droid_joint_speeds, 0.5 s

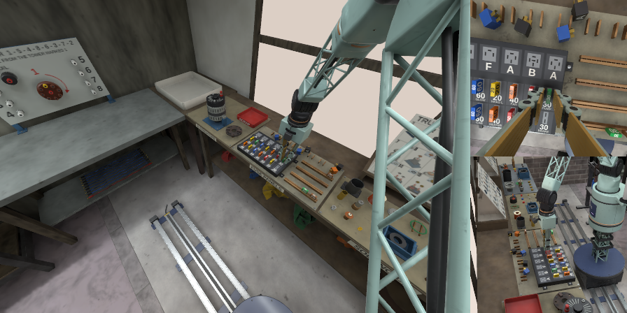R joints -39 44 101 0 34 39, 641 496 45, 0 0 -100, -1 -100 0, 22. Torso joints 155. Base. Camera 35 266 711, 47 48 -74, 71 -70 0

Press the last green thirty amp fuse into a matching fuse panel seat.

[0.00, -0.06, 0.00, 0.00, 0.06, -0.02, 0.87, 0.000, 0.000, 0.000, 0.000]
